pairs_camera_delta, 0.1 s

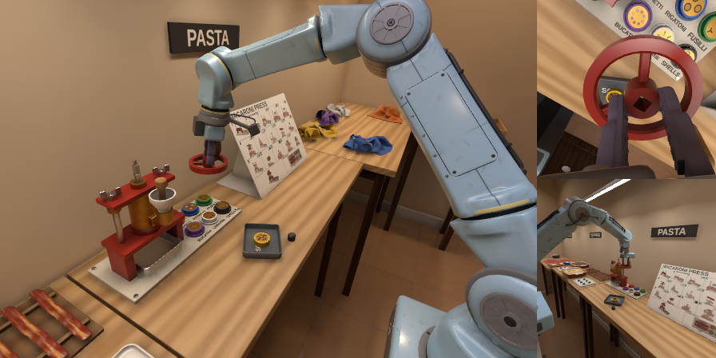R -138 -48 668, -19 88 43, -36 -47 80, 24. Base. Camera 528, 7 -87 -48

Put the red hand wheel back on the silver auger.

position x=-34 y=-16 z=-40 rotation rx=+0.0 ry=+0.4 rz=+0.2 grip=-24 | base forward=+0 left=+0 turn_left=+0.0
